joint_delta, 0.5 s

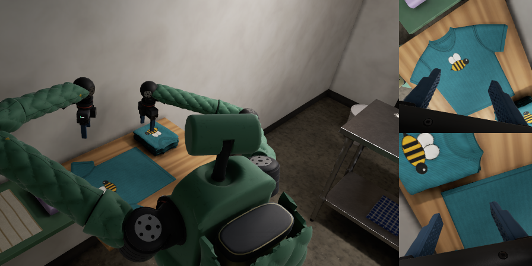R joints 73 43 -70 97 78 -99 -45, 828 -233 1022, 0 0 -100, -100 -8 0, 72. L joints 115 37 -112 104 -73 79 -62, 763 118 1153, 0 0 -100, 83 -56 0, 73. Torso joints 724. Camera -486 617 2153, 59 -55 -59, -60 -79 13

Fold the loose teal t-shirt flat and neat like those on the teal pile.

R486484490485485518478486 L456509450502447434710485
